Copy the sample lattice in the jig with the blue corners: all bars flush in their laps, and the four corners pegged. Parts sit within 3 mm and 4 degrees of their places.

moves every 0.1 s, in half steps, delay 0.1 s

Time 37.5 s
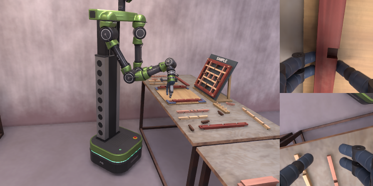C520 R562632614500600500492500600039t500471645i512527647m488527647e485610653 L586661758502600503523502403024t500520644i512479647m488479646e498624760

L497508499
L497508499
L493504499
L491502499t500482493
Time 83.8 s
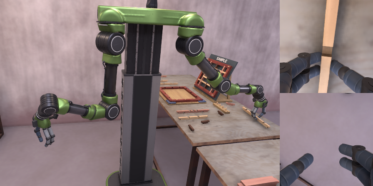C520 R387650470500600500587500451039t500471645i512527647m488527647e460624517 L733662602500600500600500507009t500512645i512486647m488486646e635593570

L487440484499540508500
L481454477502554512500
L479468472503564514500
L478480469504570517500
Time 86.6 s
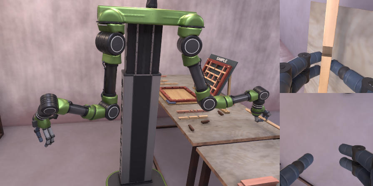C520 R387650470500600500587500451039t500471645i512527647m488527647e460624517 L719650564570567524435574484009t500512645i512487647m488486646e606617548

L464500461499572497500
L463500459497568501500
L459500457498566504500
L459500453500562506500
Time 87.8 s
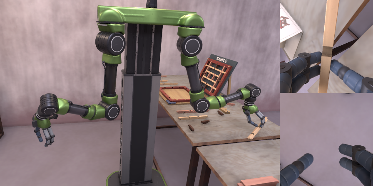C520 R387650470500600500587500451039t500471645i512527647m488527647e460624517 L697650541542579455453561563009t500512645i512487647m488486646e600619548

L444496479523578512500
L442496484528576512500
L439498485532576511500
L437498489535574510500t500487495
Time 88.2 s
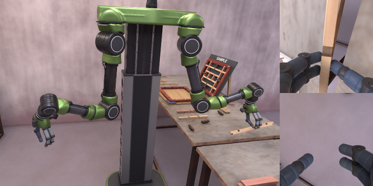C520 R387650470500600500587500451039t500471645i512527647m488527647e460624517 L688650537516587454483548586009t500512645i512487647m488486646e600619545

L438500492537574509500
L440500494537572505500
L441502497535572499500
L442504498533574494500
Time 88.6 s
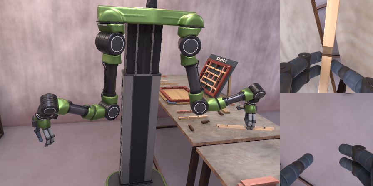C520 R387650470500600500587500451039t500471645i512527647m488527647e460624517 L677650536496596472521529594009t500512645i512487647m488487646e594621543

L444504498528576490500
L446504499524578488500
L449504498519578486500
L451506497515578485500
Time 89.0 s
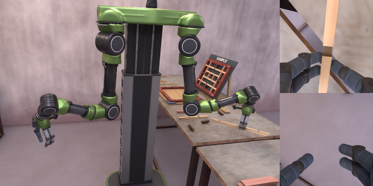C520 R387650470500600500587500451039t500471645i512527647m488527647e460624517 L668651535492599491561512579009t500512645i512487647m488487646e580623543

L457506493510572487500
L466504492507564488500
L477502493504550491500
L485502494502532494500
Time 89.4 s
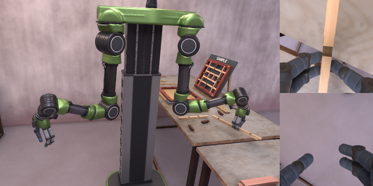C520 R387650470500600500587500451039t500471645i512527647m488527647e460624517 L661652534498600500588502548009t500512645i512487647m488487646e567624546

L493502495499516497500
hold
hold
hold
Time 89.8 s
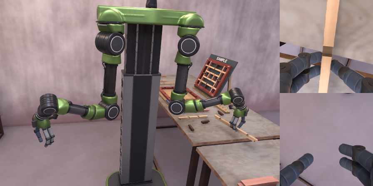C520 R387650470500600500587500451039t500471645i512527647m488527647e460624517 L660652533500600500592500538009t500512645i512487647m488487646e564624547

L499500502500500500500
hold
B498500503
B492499510
B483497521
B474495533
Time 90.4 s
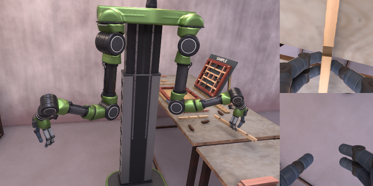C520 R388650469500600500588500452039t500471645i512527647m488527647e460624519 L660653538500600500592500540009t500512645i512487647m488487646e563624551

B466493544
B459491554
B453490562
B448488568
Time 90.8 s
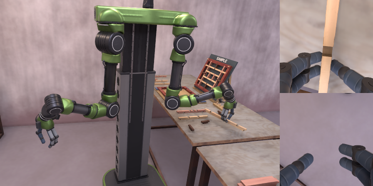C520 R394650467500600500594500465039t500471645i512527647m488527647e458624527 L653653574500600500585500553009t500512645i512487647m488487646e555624575

B444487573
B441486577
B440486579
B441486579
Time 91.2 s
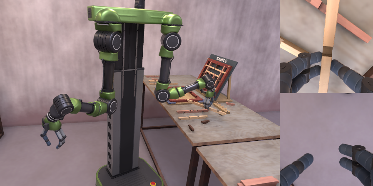C520 R403650465500600500599500487039t500471645i512527647m488527647e452624538 L633653626500600500571500570009t500512645i512487647m488487646e536624606

B442486577
B445487573
B449489568
B454490561
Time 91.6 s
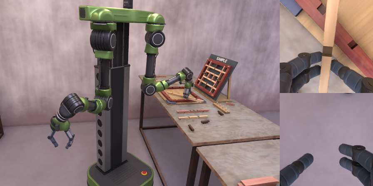C520 R413650465500600500600500509039t500471645i512527647m488527647e445624547 L600653673500600499554500584009t500512645i512487647m488487646e512624632

B460491552
B468493542
L501498497 B476496532
B484498521
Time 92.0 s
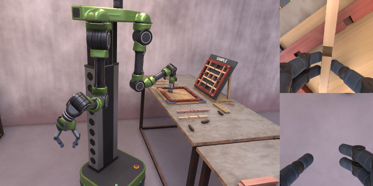C520 R419650466500600500597500524039t500471645i512527647m488527647e440624551 L574652700500600499541500591009t500512645i512487647m488487646e495624644

B493499510
B499503507
B502511514
B502520526
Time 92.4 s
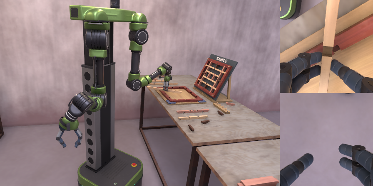C520 R423650466500600500596500527039t500471645i512527647m488527647e442624553 L569652706500600500537500593009t500512645i512487647m488487646e493624648

B503528537
B503536547
B503543556
B503548565
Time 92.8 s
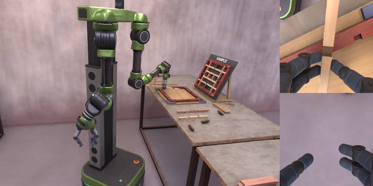C520 R449650475500600500592500539039t500471645i512527647m488527647e458624564 L565652730500600500526500597009t500512645i512487647m488487646e497624666

B503552571
B503555575
Lt500487495i500513494 B503558578
B503559579
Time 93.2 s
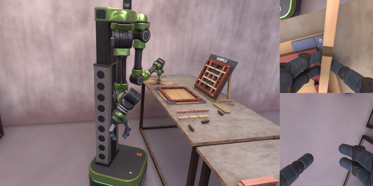C520 R491650496500600500582500558039t500471645i512527647m488527647e481624587 L549652770500600500505500600009t500512645i512487647m488487646e496624694

B502558579
B502556576
B503553572
B503548565
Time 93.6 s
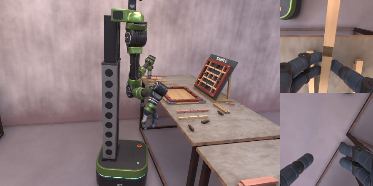C520 R529650530500600500566500575039t500471645i512527647m488527647e499624615 L523653810500600500482500598009t500513645i512487646m488487646e489624722

B503542558
B503536549
B502529540
B502521529
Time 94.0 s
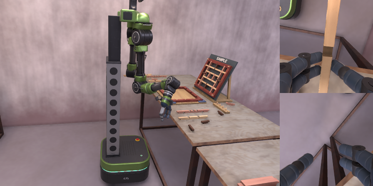C520 R551650559500600500553500585039t500471645i512527647m488527647e507624635 L499653834500600500466501594009t500513645i512487646m488487646e481624740

B501512517
hold
hold
hold
